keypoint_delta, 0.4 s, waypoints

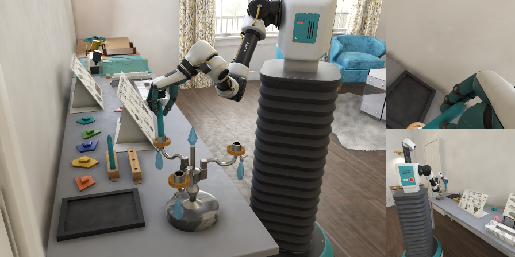R -103 375 995, -20 97 -10, -94 -22 -27, 10, tips 15 33 124, 24 57 125, 6 57 126, -10 43 56, -22 42 51. Base. Camera 697, 0 40 92, 100 0 0

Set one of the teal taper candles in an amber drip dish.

R500505500497500498505502501t500499500i500501500m500501500r500500500l500500500 B500500500
